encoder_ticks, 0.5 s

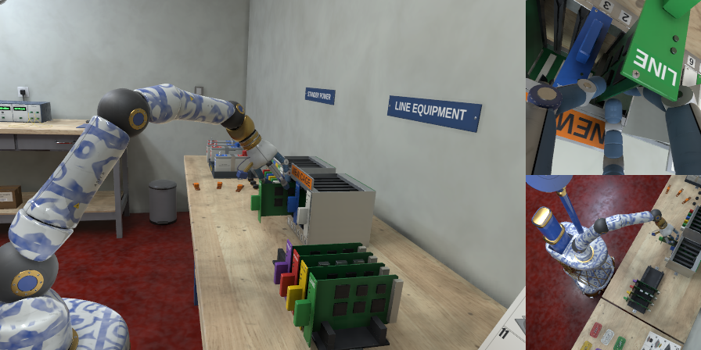R joints -26 30 17 71 -40 53 -35, 640 308 143, 64 1 -77, 1 100 1, 17, tips 0 -17 146, 14 8 146, -14 8 146. Torso joints 418. Base. Camera 313 -689 432, 25 94 -25, 97 -24 5
1756,2384,2236,2854,1595,2651,1653,17,0,-17,146,14,8,146,-14,8,146,418,0,0,2048

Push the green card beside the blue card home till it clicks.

1711,2239,2230,3012,1555,2647,1747,17,0,-16,147,14,8,146,-14,8,147,418,0,0,2048
